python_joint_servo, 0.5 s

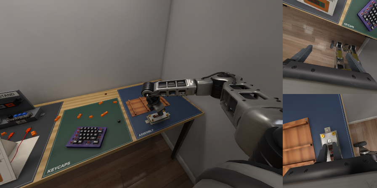R joints 77 55 -94 103 -115 100 146, 419 -340 870, -5 -43 -90, -100 10 0, 18. L joints 0 115 17 129 -60 87 -138, 297 312 1081, 0 0 -100, 0 -100 0, 110. Torso joints 411. Base. Head -29 36. Camera 117 -42 1300, 71 -39 -58, -48 -88 0
right.servo_j([1.344, 0.951, -1.634, 1.805, -2.008, 1.741, 2.550])
right.gripper.move(0.018)
left.servo_j([0.003, 2.008, 0.293, 2.244, -1.052, 1.513, -2.417])
left.gripper.move(0.110)
torso.move(0.411)
base.move(0.000, 0.000, 0.000)
head.move(-0.499, 0.621)

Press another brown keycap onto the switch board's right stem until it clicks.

right.servo_j([1.345, 0.994, -1.603, 1.822, -1.971, 1.699, 2.521])
right.gripper.move(0.030)
head.move(-0.498, 0.621)
